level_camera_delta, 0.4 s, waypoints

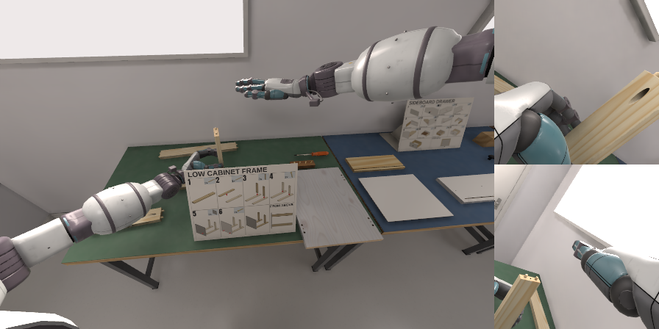R 55 349 629, -43 88 20, -80 -48 37, 33, tips 73 128 92, 37 174 124, 6 189 125. L -137 586 596, 97 15 21, 21 2 -98, 54, tips 22 -23 153, 33 -97 154, 9 -97 154. Base. Head 2 46. Camera 1538, 0 72 70, 100 0 0

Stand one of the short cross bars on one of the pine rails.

R500500500500500500501t500500501i500503495m500500500 L503505502500500500485t503471493i499518497m500513497
